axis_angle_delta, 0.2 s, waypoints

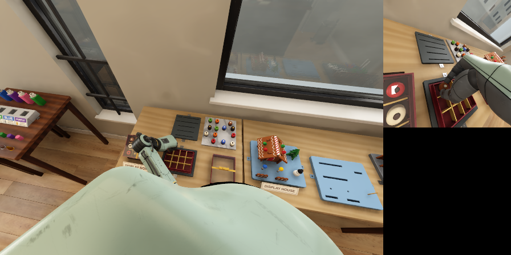R 281 433 70, 1 0 -100, 98 -18 1, 10, tips 19 36 149, 21 75 150, 8 53 80, -14 50 72. Base. Head 44 56. Camera 82 50 915, 40 39 -83, 69 -72 0

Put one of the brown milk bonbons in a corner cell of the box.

position: 0.0 0.0 0.0; rotation: 0.82 0.57 -0.05 0.4; gripper: 0.0; thumb: 0.1 0.5 -0.1; index: 0.1 -0.5 -0.1; middle: 0.0 0.0 0.0; ring: 0.0 -0.1 0.1
base: 0.0 0.0 0.0
head: -0.2 0.0
